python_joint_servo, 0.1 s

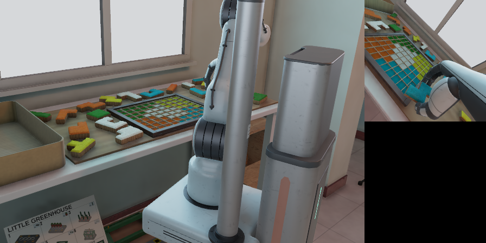R joints 78 20 90 18 77 -114, 308 -531 104, -1 -1 -100, 100 -2 -1, 63, tips 21 23 177, 34 108 178, 9 108 178, -14 60 80, -31 59 73. Torso joints 360. Base. Camera -340 865 570, 47 -80 -37, -85 -52 4
arm.servo_j([1.360, 0.349, 1.570, 0.306, 1.349, -1.992])
arm.gripper.move(0.063)
arm.move_thumb(0.021, 0.023, 0.177)
arm.move_index(0.034, 0.108, 0.178)
arm.move_middle(0.009, 0.108, 0.178)
arm.move_ring(-0.014, 0.060, 0.080)
arm.move_little(-0.031, 0.059, 0.073)
torso.move(0.360)
base.move(0.000, 0.000, 0.000)

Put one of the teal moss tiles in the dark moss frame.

arm.servo_j([1.299, 0.198, 1.771, 0.372, 1.201, -1.864])
arm.gripper.move(0.048)
arm.move_thumb(0.023, 0.045, 0.173)
arm.move_index(0.033, 0.098, 0.177)
arm.move_middle(0.009, 0.098, 0.176)
arm.move_ring(-0.014, 0.060, 0.079)
arm.move_little(-0.030, 0.059, 0.073)
